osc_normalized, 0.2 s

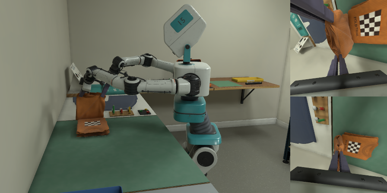R 618 -28 1015, 47 -12 -88, -26 93 -26, 8. L 751 18 1024, 52 -51 -68, -12 75 -65, 6. Base. Camera 131 1521 1416, 12 -96 -25, -99 -13 1

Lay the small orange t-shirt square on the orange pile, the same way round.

[-0.019, 0.066, -0.012, 0.008, 0.007, 0.012, 0.89, -0.028, 0.085, -0.010, 0.006, 0.016, -0.005, 0.94, 0.000, 0.000, 0.000]
